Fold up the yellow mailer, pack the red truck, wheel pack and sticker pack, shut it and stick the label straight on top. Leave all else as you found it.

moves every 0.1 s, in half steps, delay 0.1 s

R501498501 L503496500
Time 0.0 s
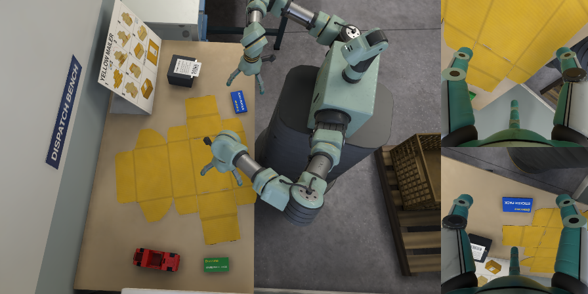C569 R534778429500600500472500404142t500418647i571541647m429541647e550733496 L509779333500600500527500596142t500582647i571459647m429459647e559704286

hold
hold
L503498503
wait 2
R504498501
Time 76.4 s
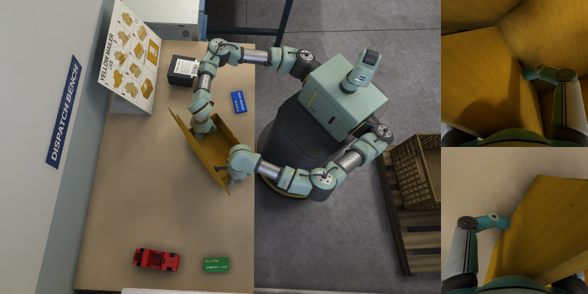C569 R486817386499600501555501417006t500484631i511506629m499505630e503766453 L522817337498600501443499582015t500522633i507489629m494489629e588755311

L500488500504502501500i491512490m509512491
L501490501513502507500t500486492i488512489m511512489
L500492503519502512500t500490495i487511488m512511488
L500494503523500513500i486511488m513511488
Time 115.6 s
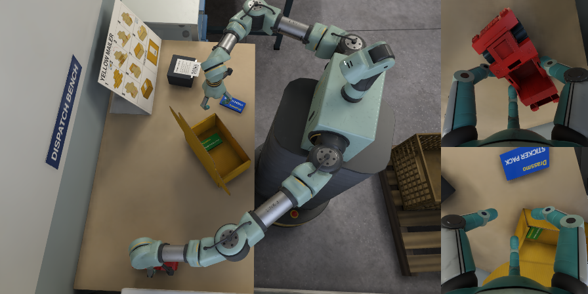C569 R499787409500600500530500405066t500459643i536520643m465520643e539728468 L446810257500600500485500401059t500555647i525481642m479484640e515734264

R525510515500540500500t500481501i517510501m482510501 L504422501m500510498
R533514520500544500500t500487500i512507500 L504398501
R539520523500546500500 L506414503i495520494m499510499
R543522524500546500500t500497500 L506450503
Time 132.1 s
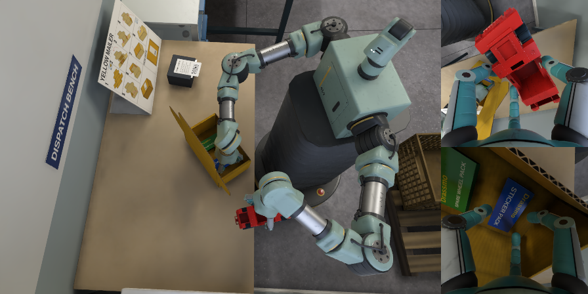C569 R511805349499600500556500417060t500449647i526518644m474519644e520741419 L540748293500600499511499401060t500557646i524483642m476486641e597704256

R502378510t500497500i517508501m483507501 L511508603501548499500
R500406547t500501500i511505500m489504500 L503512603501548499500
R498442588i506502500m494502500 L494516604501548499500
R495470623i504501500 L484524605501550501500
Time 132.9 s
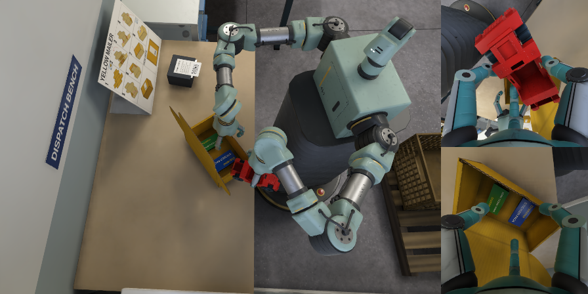C569 R510782370499600500556500417094t500444647i547527647m453527647e515726441 L537754326500600500457500410060t500557646i524483642m476486641e575703268

R495486637 L433558605500544500500
R494486639 L428562602501542501500
R496486640 L423566598501538501500
R496486640 L422568594501536501500
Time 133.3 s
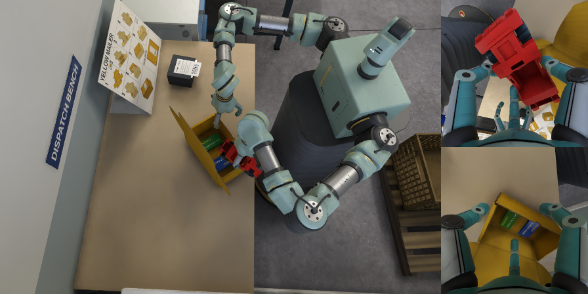C569 R508780392499600500556500417094t500444647i548528647m453527647e517725462 L527764343501600499436500423060t500557646i524483642m476486641e560707282

R497484639 L419570591501532501500
R495484637 L417570587501530501500
R495486629 L421566580501528501500
R498488593 L443548556
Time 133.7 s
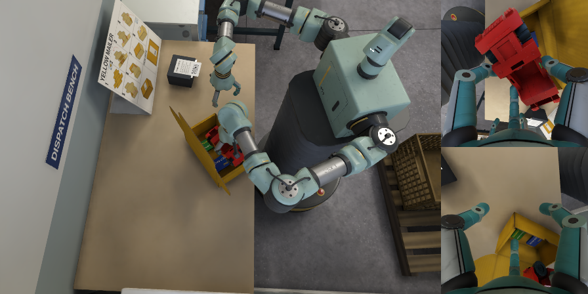C569 R507778415499600500556500417094t500444647i548528647m453527647e524723483 L513775358501600500422501437060t500557646i524483642m476486641e548714297

L470526529500510503500
hold
hold
hold
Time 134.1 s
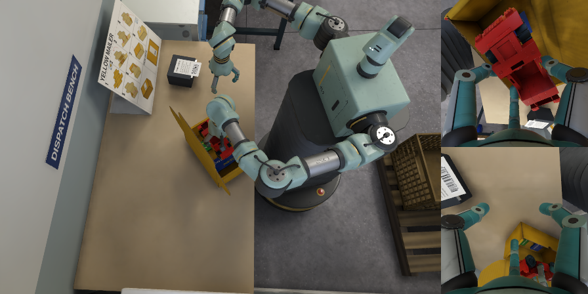C569 R506777427500600499556500417094t500444647i548527647m453527647e530722493 L506782366501600500417500444060t500557646i524483642m476486641e544717306

R501498499 L501496499
hold
L501500501
L503526500
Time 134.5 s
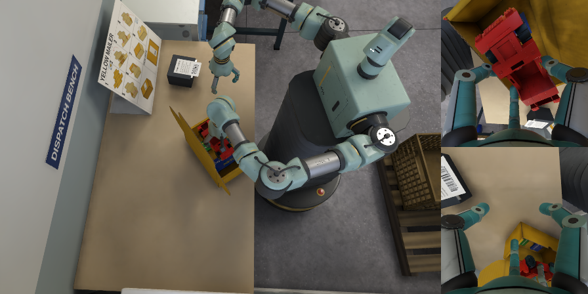C569 R506777427500600500556500417094t500444647i548527647m453527647e530722493 L506782365500600500417500444060t500557646i524483642m476486641e544717306

L503558497
L503584497
L503592497
L503590500
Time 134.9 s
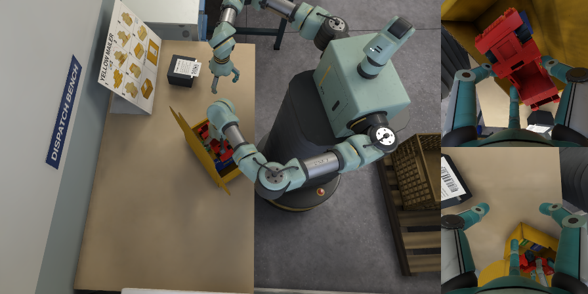C569 R506777427500600500556500417094t500444647i548527647m453527647e530722493 L505789365500600500417500444060t500557646i524483642m476486641e543722306

L503584500
L503566500
L504546498
L504524498
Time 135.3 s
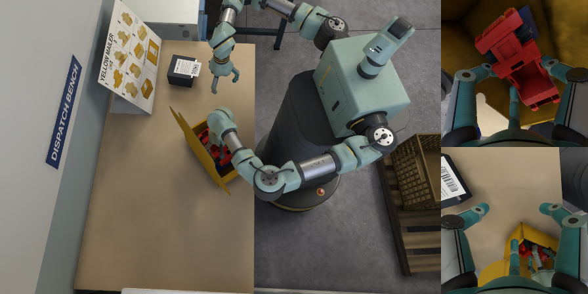C569 R506777427500600500556500417094t500444647i548527647m453527647e530722493 L505803365500600500417500444060t500557646i524483642m476486641e543732307

hold
hold
hold
hold
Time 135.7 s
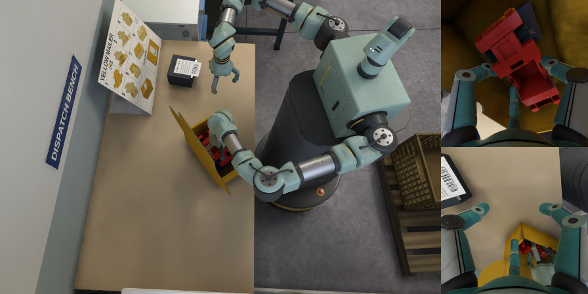C569 R506777427500600500556500417094t500444647i548527647m453527647e530722493 L505806365500600500417500444060t500557646i524484642m476486641e543734307

R494466495500486503500t500505500i497498500m503498500 Lt500481498i497509497m502505498
R487434491502470507500t500512499i490494499m509494499 L501494499t500493500i500504499m500503499
R478406488503458511500t500512499m509494499 L501466499t500501500i501500501m499500501
R480398487505454513500t500511495i490494495m510494495 L501432499t500502500i502500503m498500504
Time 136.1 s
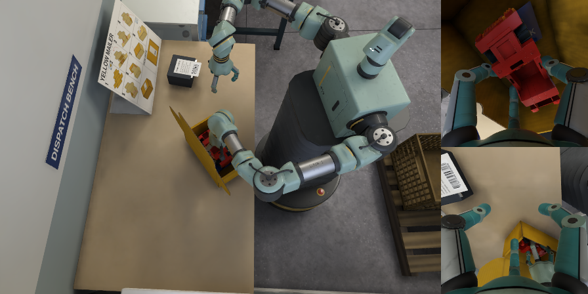C569 R505774427498600500560501420086t500449647i545526647m456526647e530719493 L505806365500600500417500444060t500557646i524483642m477485641e543734307

R480398487505452513500t500510491i490494489m511494489 L503402500t500503500i503499504m497499505
R478396488505452513500t500510490i493496492m508496492 L504390498t500504500i503498503m496499504
R477398487505452513500t500507498i495497499m505498499 L504388498t500510500i522489503m477488504
R478402488503456511500t500499501i498499497m501499497 L503396497t500506501i522490502m478488502
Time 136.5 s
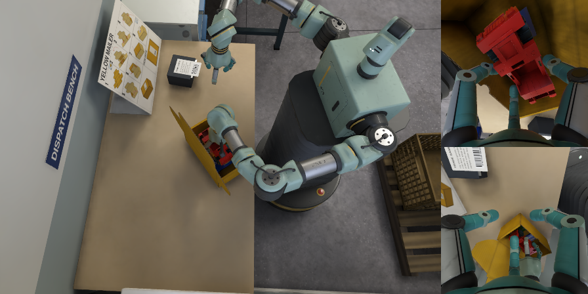C569 R501758425491600501579507439055t500464638i531518638m469518638e530708490 L505794365500600500417500444068t500561646i527481646m473484645e543726306

R485430489503468508500t500499499i498499496m502499496 L501424499t500501500i519491500m481489500
R493460493m501499495 Lt500495501i510496499m490495499
Rt500502496 L503484500t500493500i505498499m495497499
R501494499t500502500i496498498m503498498
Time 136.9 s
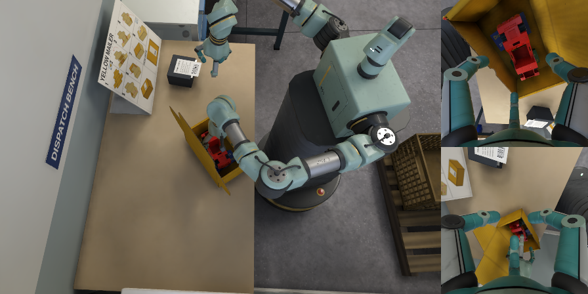C569 R498745423486599500589512456051t500465637i528516634m472516635e531699487 L505781365500600500417500444103t500565646i549471647m451472647e544717306

Rt500500501i500500499m500500499
Rt500501500i499499499m501499499 Lm499500500
Rt500500498i502501500m498501500
Ri501501501
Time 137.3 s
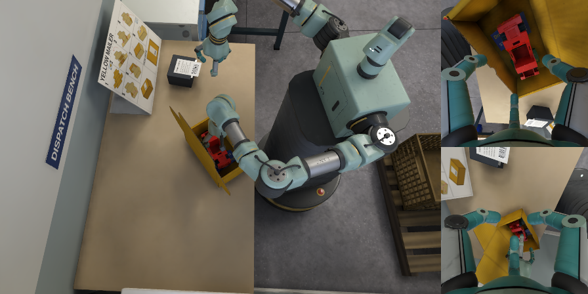C569 R497745423486599500589513457048t500467635i527516633m473516633e531699487 L505781365500600500417500444103t500560646i551470647m448470647e544716306

R504498496 L504498496
R504498496 L503498494
hold
hold
L503498497
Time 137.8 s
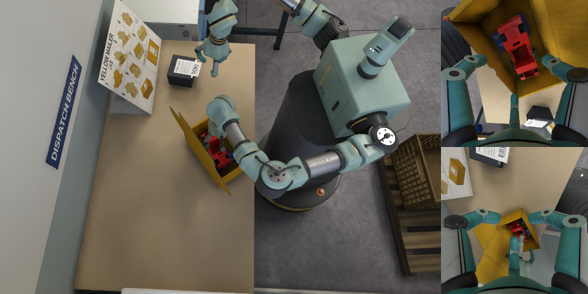C569 R498745423486599500589513457050t500467634i528517634m471516633e531699487 L505781365500600500417500444103t500560646i551470647m448470647e544716306

hold
L504498498
R500486497501494501500 L507484495499502501500t500493500i495503499m505503499
R493456493502480504500 L515446487497504506500t500488500i491505499m510505499
R485426489503466508500 L522406477496506510500t500489500i490506500m510506500
R481406488503458511500 L524378468495508512500t500493500i489506498m511506498
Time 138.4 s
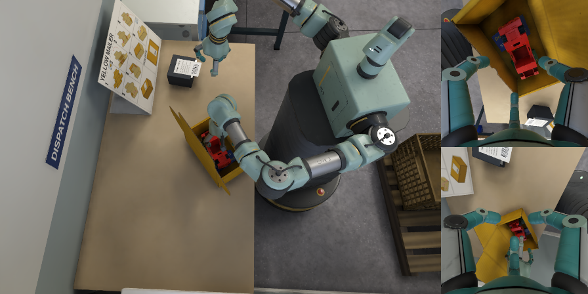C569 R497742422485599500591514462050t500467634i528517634m471516633e531698487 L506777364499600499417498445088t500551646i546474646m454474646e545715305

R480398487503454514500 L523370464493508513500t500496500i489506494m511506494
R478398488503452514500 L515368460493508513500t500493497i490506491m510506491
R475398488503452511500 L510370457493508513500t500489492i495503494m505503494
R475398488503452511500 L504370455492508512500t500489489i496502494m504502494
